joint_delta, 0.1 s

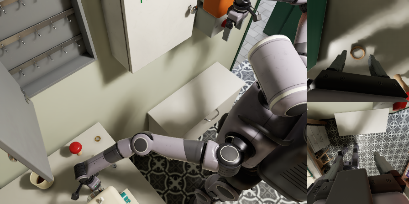R joints 151 44 -123 100 -48 97 -134, 376 -251 452, 0 0 -100, 0 -100 0, 94. L joints 82 24 127 41 67 63 36, 445 611 37, -1 0 -100, 99 14 -1, 66. Torso joints 436. Camera 37 623 1217, 37 -39 -84, -73 -69 0

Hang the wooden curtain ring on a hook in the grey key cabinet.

R500500500500500501500500 L463510500461520498513500
